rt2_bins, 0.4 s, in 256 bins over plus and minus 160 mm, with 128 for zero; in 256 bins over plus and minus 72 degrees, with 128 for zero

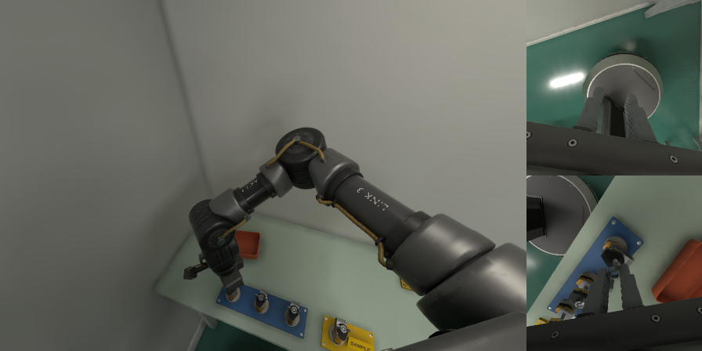R 371 34 119, 0 -1 -100, 94 35 0, 16. L 189 261 18, 0 0 -100, 50 -87 0, 30. Base. Camera 132 -16 749, 73 -15 -67, -21 -98 0

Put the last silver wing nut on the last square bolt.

0 128 130 119 128 128 136 255 128 128 128 128 128 128 186 128 128 128
